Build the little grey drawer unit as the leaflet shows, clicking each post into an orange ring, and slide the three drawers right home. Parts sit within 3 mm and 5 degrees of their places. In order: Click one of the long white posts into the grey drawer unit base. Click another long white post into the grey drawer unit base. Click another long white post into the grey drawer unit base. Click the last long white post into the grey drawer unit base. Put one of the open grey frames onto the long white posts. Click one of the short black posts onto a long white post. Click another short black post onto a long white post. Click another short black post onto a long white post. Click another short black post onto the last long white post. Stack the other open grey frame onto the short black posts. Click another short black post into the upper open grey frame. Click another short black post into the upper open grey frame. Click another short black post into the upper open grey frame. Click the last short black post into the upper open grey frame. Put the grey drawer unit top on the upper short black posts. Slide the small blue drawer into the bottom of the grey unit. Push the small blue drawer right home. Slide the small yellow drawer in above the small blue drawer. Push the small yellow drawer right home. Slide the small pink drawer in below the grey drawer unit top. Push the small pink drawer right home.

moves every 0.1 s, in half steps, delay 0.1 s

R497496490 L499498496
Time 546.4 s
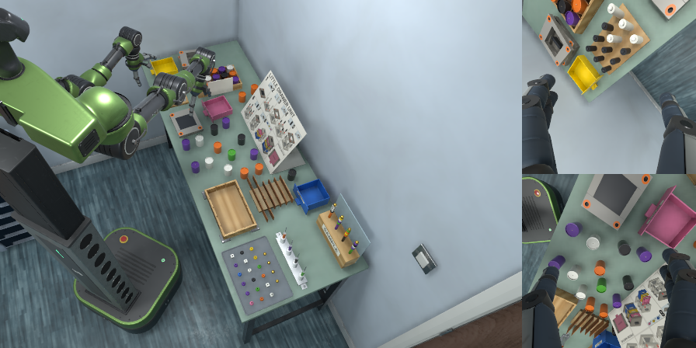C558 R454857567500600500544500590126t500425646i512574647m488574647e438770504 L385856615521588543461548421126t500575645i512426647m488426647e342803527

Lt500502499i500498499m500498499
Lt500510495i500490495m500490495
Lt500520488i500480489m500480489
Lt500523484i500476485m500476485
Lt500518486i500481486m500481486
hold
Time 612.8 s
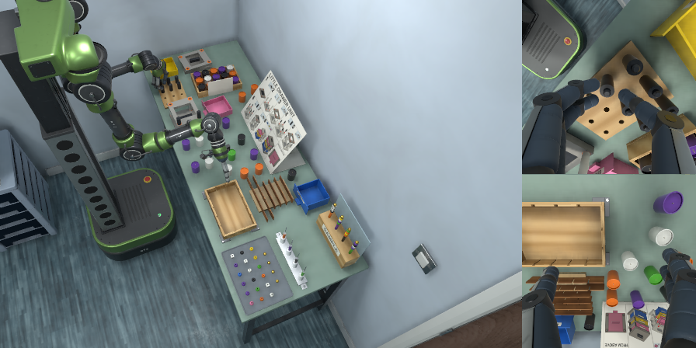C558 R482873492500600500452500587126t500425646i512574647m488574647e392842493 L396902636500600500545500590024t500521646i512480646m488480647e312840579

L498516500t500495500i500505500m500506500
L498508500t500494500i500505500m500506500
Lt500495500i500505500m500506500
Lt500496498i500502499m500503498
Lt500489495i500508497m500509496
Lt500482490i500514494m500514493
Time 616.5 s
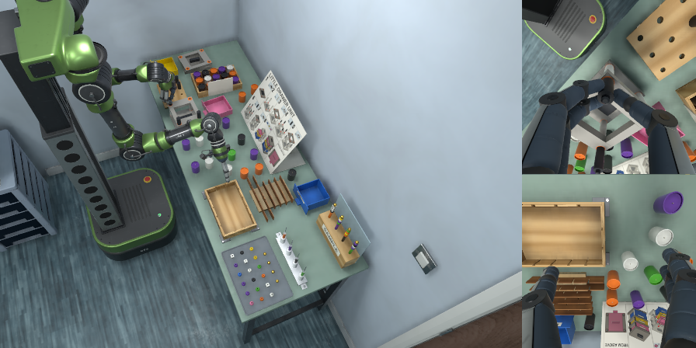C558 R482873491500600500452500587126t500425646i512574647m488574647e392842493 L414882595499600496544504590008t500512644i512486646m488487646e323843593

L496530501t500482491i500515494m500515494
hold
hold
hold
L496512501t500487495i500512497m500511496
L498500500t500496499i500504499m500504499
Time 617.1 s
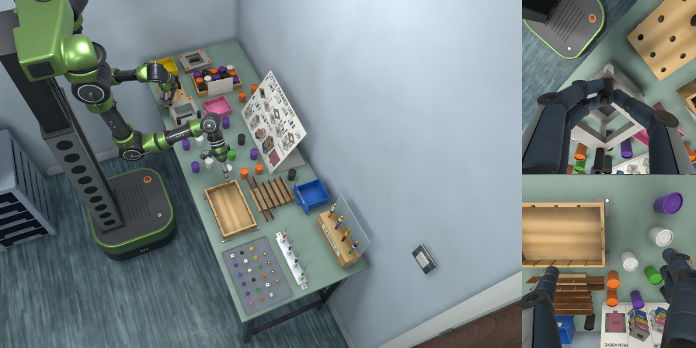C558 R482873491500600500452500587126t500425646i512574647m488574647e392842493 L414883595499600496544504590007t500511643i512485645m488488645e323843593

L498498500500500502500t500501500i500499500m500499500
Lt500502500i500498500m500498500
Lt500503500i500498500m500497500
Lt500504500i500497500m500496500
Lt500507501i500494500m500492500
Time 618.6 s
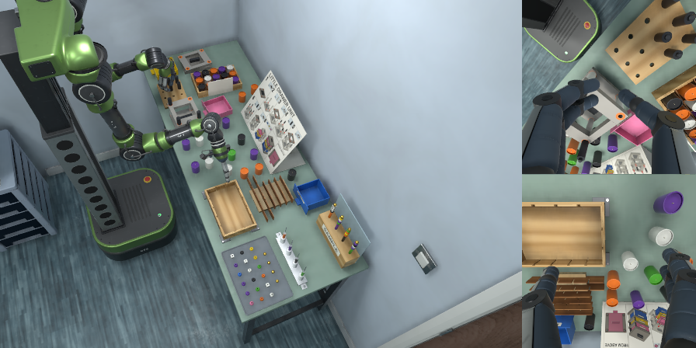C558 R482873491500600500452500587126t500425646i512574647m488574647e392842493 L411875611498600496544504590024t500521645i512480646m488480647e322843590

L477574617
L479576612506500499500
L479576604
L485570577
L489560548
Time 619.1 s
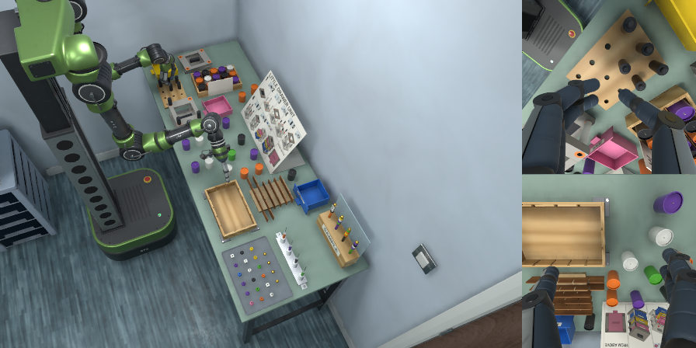C558 R482873491500600500452500587126t500425646i512574647m488574647e392842493 L407889635498600498544502590024t500521645i512480646m488480647e321842586

L493540523
hold
hold
hold
hold
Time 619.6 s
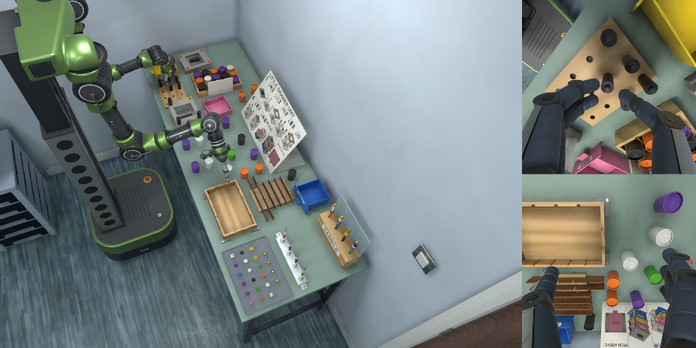C558 R482873492500600500452500587126t500425646i512574647m488574647e392842493 L406897641499600499544501590024t500521645i512480646m488480647e322842585

L500514498502502498500
L500528498
L500538498
L500538498502500498500t500496500i500504500m500504500
L500528498t500495500m500505500
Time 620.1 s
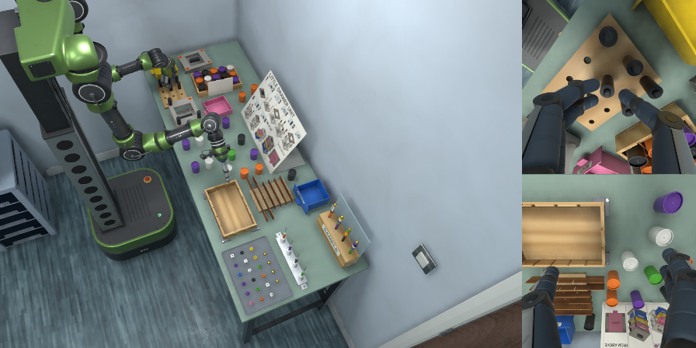C558 R482873492500600500452500587126t500425646i512574647m488574647e392842493 L406902641499600500545500589024t500521645i512480646m488480647e322842585

L500516500i500505500m500505500
L498508500t500495500i500505500m500505500
L498502500t500495500i500505500m500505500
Lt500501500i500499500m500505500
Lt500496499i500503499m500503499
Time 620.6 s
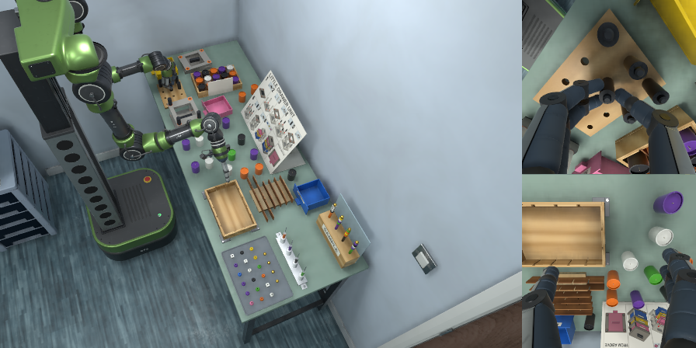C558 R482873492500600500452500587126t500425646i512574647m488574647e392842493 L406904641500600501545499590013t500515646i512485647m488486647e322842585

Lt500488494i500510496m500508496
Lt500484493i500512495m500510495
L498488500
L498468500i500512496m500511496
L505442491
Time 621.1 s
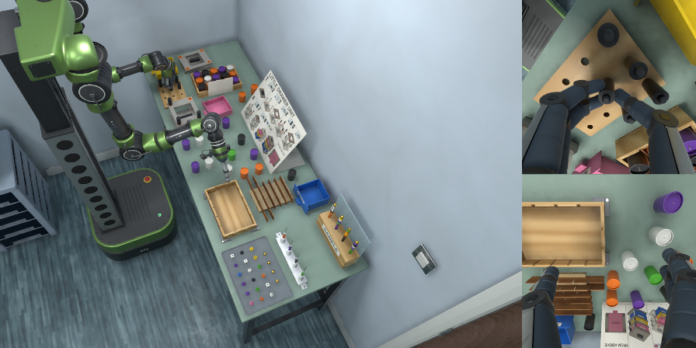C558 R482873492500600500452500587126t500425646i512574647m488574647e392842493 L406904641500600501545500590009t500513644i512486646m488487646e322842585

L517416477t500486494i500513495
L534406458
L551408440t500485494m500512495
L563420424t500483492i500515494m500514494
L572434414t500482491i500516493m500515493
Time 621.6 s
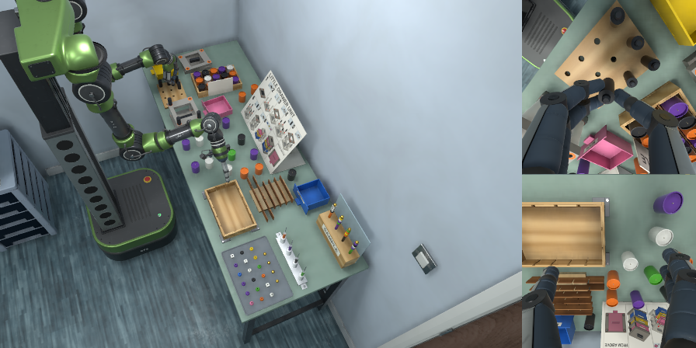C558 R482873492500600500452500587126t500425646i512574647m488574647e392842493 L411889635500600501545499590009t500513644i512486646m488487646e323843587

L577444407i500517493
L579450405
L579456405
L577462405
L565476419
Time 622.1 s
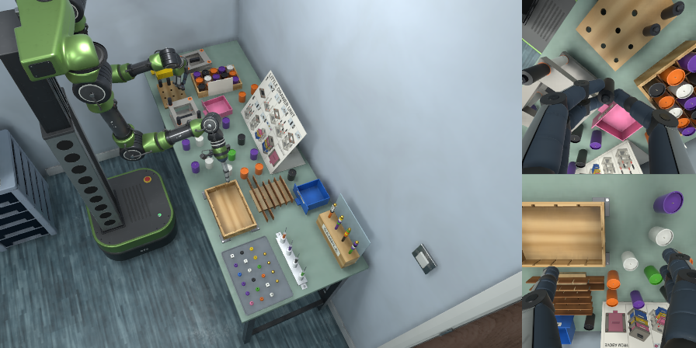C558 R482873492500600500452500587126t500425646i512574647m488574647e392842493 L429877615500600501545499589008t500513644i512486646m488488646e336843591

L546498442
L525510468
hold
L501506496498500498500
hold
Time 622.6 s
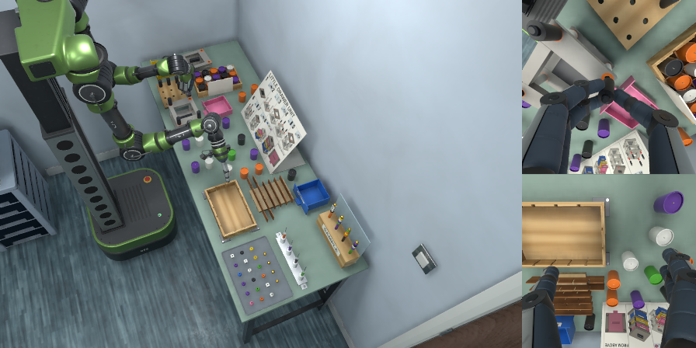C558 R482873491500600500452500587126t500425646i512574647m488574647e392842493 L437876606500600501545499590008t500513644i512486646m488488646e345843591

hold
hold
L500504502494500503500
L500510502491500507500
L501516504
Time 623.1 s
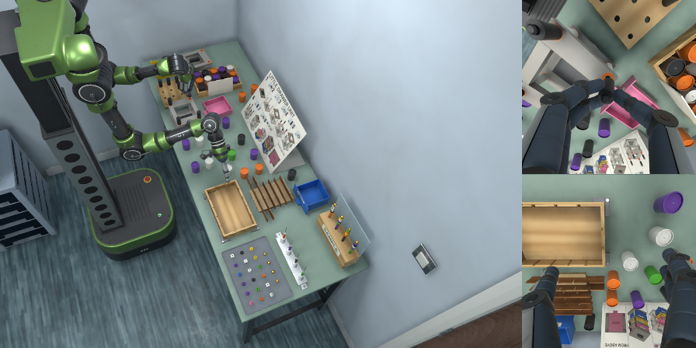C558 R482873491500600500452500587126t500425646i512574647m488574647e392842493 L437877606499600499544501590008t500513644i512486646m488488646e345843591

L498522502
L498524500
L496524501
L498524500
L498524500
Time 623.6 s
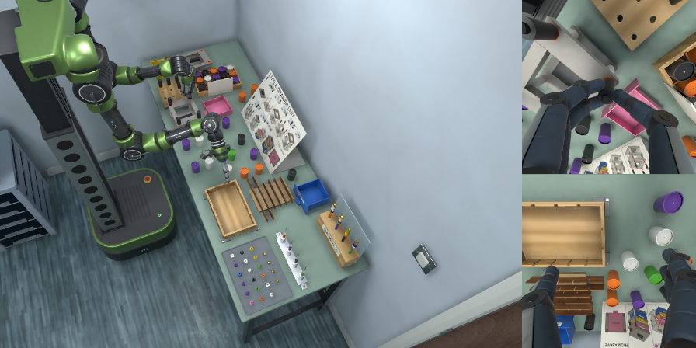C558 R482873491500600500452500587126t500425646i512574647m488574647e392842493 L437882606497600496544505589008t500513644i512486646m488488646e346843591

L498526500
L496530501
L496530501
hold
hold
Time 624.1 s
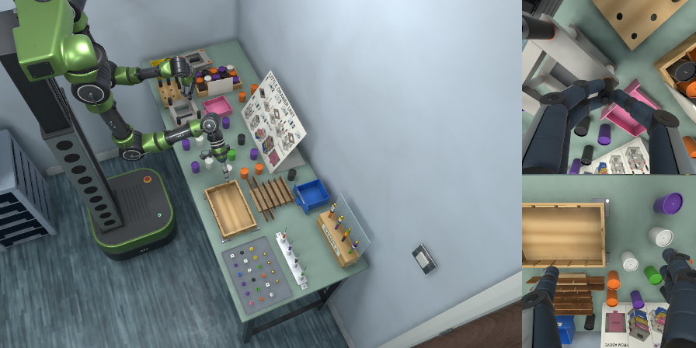C558 R482873491500600500452500587126t500425646i512574647m488574647e392842493 L437883606498600496544504590008t500512643i512486646m488488645e346842591

hold
L496512501t500491497i500508498m500508498
L498500500t500501500i500501500m500501500
L498498500t500501500i500499500m500499500
L498498500t500502500i500498500m500498500
Lt500503500i500497500m500497500
Lt500507501i500494500m500493500
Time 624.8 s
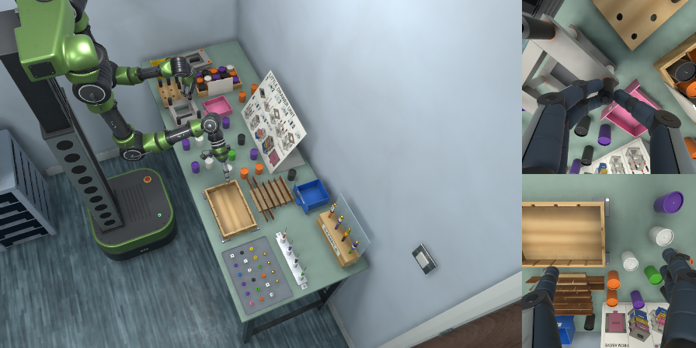C558 R482873491500600500452500587126t500425646i512574647m488574647e392843493 L437882606497600496544505589012t500514643i512484646m488486645e346843591

Lt500507502i500494500m500491501
L498492500t500506502
L498472500t500513501i500489500m500488500
L499452506t500520500i500482500m500482500
L496450543500498500500t500525500i500476500m500476500
